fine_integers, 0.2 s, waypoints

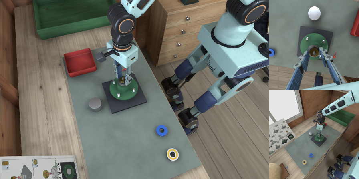R 526 11 146, 1 0 -100, 43 -90 0, 38. Base. Camera 651 424 748, -21 -48 -85, -93 35 3
52619,1086,14603,30608,7005,91,3828,0,0,0

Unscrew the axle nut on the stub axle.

52620,1083,14589,31458,-747,37,3832,-4,-11,0
